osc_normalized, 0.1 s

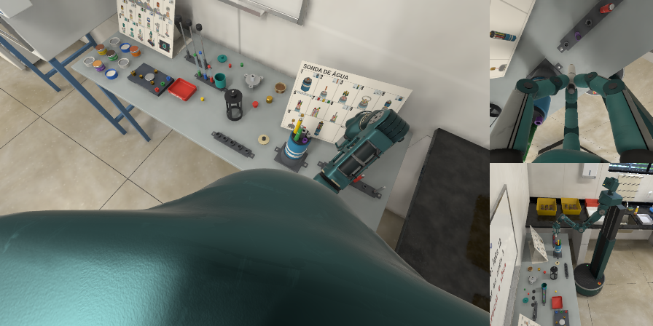R 501 -238 1044, 0 -1 -100, -100 0 0, 7, tips 0 -12 151, 11 6 151, -9 5 152. Base. Head 15 67. Camera 87 15 1688, 38 10 -92, 25 -97 0

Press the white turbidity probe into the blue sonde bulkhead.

[0.030, 0.112, 0.077, 0.002, -0.002, 0.082, 0.76, 0.000, 0.000, 0.000, 0.000, 0.000, 0.000, 0.000, 0.000, 0.000, 0.000, 0.000, 0.000, 0.000, 0.000]
